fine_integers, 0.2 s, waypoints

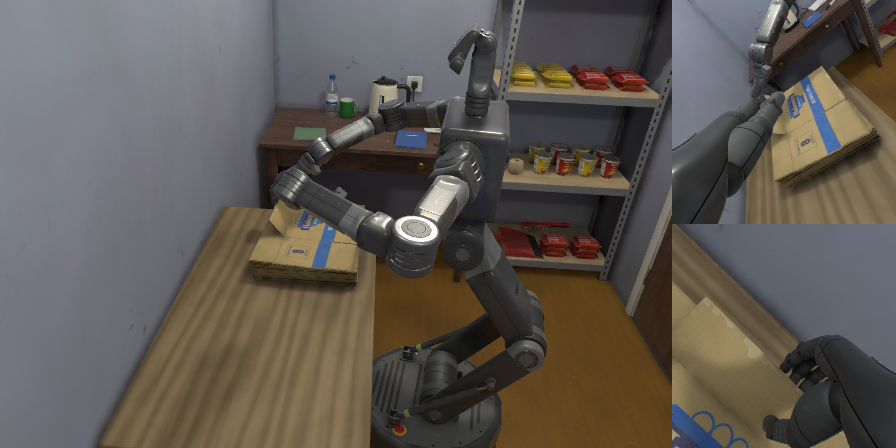R 586 -147 126, 9 2 -100, 94 32 9, 46, tips 15 19 124, 21 86 125, 4 74 125, -12 74 121, -27 77 109. L 374 295 320, 4 -18 -98, -20 96 -19, 30, tips 56 -104 74, 27 -144 97, 4 -154 102, -18 -145 97, -39 -120 88. Base. Camera 10 1470 1042, 20 -84 -51, -97 -25 3
58641,-14747,12591,17927,25044,996,4550,1490,1945,12447,2083,8552,12517,433,7439,12525,-1216,7423,12110,-2725,7686,10927,37397,29459,32013,-3232,30886,-2926,2960,5588,-10395,7394,2722,-14358,9660,418,-15352,10199,-1757,-14521,9704,-3947,-12043,8840,0,0,0

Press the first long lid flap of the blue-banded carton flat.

61708,-13997,12302,19828,23247,1422,4316,1575,2046,12397,2081,8009,12516,467,7435,12550,-1213,7332,12125,-2727,7726,10920,37428,29456,32030,-3232,30884,-2928,2989,5569,-10401,7396,2724,-14353,9666,418,-15330,10130,-1768,-14524,9772,-3952,-12320,8466,-5,17,1
